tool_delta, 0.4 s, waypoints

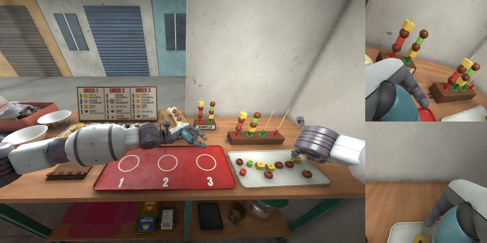R 557 447 378, 12 86 49, 97 1 -25, 23, tips 21 27 153, 22 88 154, 9 54 93. L 96 401 430, 87 44 -22, -23 -3 -97, 16, tips 21 -32 153, 23 -83 155, 8 -54 92. Base. Head 10 34. Camera 508, 0 56 83, 100 0 0

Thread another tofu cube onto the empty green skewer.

R499500507500500500499t500501500i500500500m500500500 L500500500500500500501t500500500i500501500m500500500 B500500500
